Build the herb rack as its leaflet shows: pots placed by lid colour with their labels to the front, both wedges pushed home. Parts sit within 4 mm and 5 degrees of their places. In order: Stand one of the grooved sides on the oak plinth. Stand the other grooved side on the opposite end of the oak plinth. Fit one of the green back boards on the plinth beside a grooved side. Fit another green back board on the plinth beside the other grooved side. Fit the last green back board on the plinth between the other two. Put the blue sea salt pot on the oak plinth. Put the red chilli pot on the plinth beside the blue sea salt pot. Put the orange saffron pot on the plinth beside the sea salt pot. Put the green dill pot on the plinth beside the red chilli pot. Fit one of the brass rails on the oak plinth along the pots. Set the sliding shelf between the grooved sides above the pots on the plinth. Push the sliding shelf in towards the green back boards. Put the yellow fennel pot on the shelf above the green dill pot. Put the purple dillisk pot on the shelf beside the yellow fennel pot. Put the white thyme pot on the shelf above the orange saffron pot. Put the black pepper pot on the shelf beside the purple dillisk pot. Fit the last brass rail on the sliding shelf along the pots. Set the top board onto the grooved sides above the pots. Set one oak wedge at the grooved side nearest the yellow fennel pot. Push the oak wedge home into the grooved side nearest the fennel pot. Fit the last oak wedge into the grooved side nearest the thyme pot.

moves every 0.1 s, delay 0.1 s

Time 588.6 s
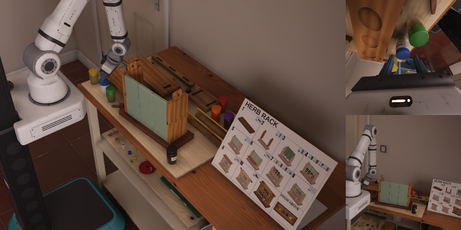C541 R418810668457589517464501407055e431668647

R500517500
R500515499
R500511500500500500460
R500506500500500500460
R500501500500500500460
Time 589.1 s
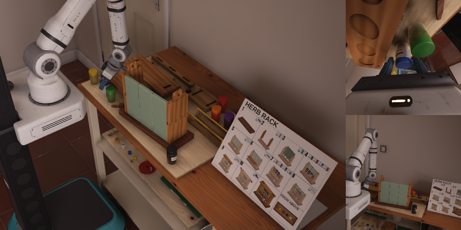C541 R419818668457589517464501407055e435674650

hold
R500500500500500500460
R500500500500500500490
R500499500500500500490
R501492500500500500490
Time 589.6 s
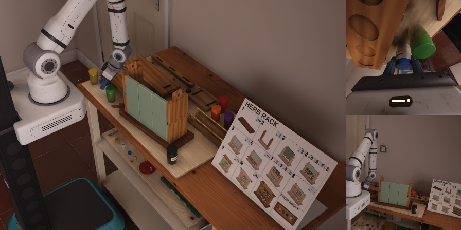C541 R419818668457589517464501407041e435674650

R503482500500499500500
R513470500501498500500
R525463501502497500500
R540463502502496500500
R549467502501494500500
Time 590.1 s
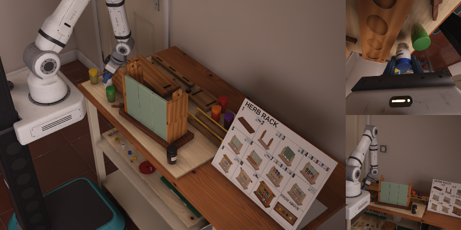C541 R426804669456588517467502406041e429664640

R554472500500493499500
R556476497500493498500
R557480491499494498500
R556484484499493498500
R553491474499493498500
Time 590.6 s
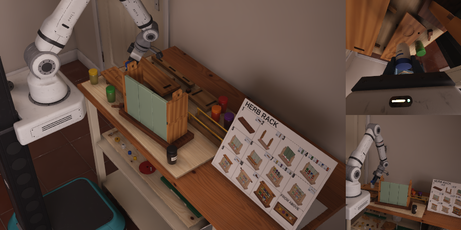C541 R455791666457589512478502402041e434664633

R548498465499493498500
R537506455499494499500
R526512448499494500500
R514515443499494501500
R504517441499494501500
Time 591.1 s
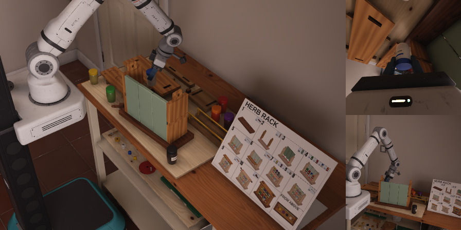C541 R476792644457590505490501400041e445670622

R496520443499494502500
R492523447500495502500
R492524458500496501500
R493524470500497501500
R496521484499498500500
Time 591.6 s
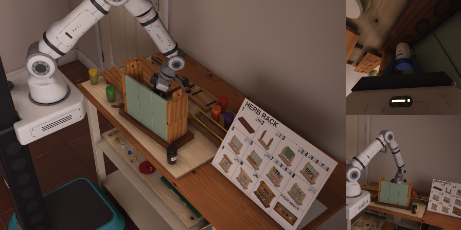C541 R475804618454589501498500400041e452675611

R498516494
R499508499
hold
hold
hold
